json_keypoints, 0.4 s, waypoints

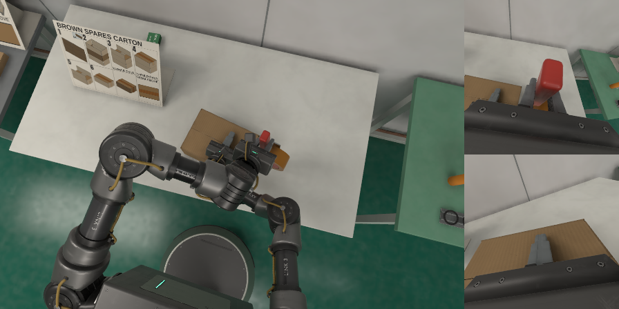R 650 60 119, 92 -11 -36, -13 -99 -1, 0. L 594 -69 387, 76 -20 -61, -17 -98 11, 22. Base. Camera 337 -47 1271, 20 7 -98, 31 -95 0
{"right": {"points": [539.1, 74.1, 162.4, 651.3, 70.3, 118.8, 648.8, 50.4, 118.6]}, "left": {"points": [502.0, -44.9, 460.8, 590.1, -89.8, 389.6, 597.1, -48.7, 384.7]}, "base": [0.0, 0.0, 0.000]}

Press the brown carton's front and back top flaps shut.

{"right": {"points": [537.7, 74.5, 157.4, 649.9, 70.9, 113.9, 647.4, 51.0, 113.8]}, "left": {"points": [499.8, -51.5, 371.3, 589.6, -85.4, 298.7, 593.0, -65.8, 296.5]}, "base": [-0.1, 0.0, -0.001]}
